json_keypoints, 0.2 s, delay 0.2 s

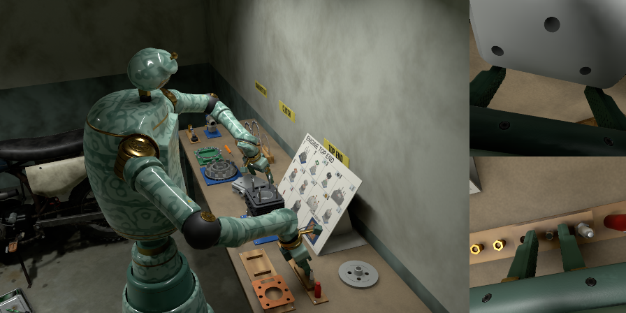R 546 -279 46, 36 10 -93, 28 -96 1, 26. L 442 318 40, 27 23 -93, -68 73 -2, 98. Base. Camera 380 -1330 976, -3 89 -45, 100 0 -6
{"right": {"points": [503.3, -290.8, 157.6, 539.5, -257.2, 45.8, 552.4, -301.3, 46.2]}, "left": {"points": [409.4, 290.1, 152.0, 401.8, 360.8, 38.9, 482.0, 274.7, 40.8]}, "base": [0.0, 0.0, 0.000]}

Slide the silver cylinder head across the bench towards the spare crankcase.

{"right": {"points": [502.9, -291.3, 157.9, 539.2, -257.6, 46.2, 552.1, -301.7, 46.5]}, "left": {"points": [377.0, 254.7, 150.4, 377.5, 326.3, 37.5, 444.3, 229.4, 37.7]}}
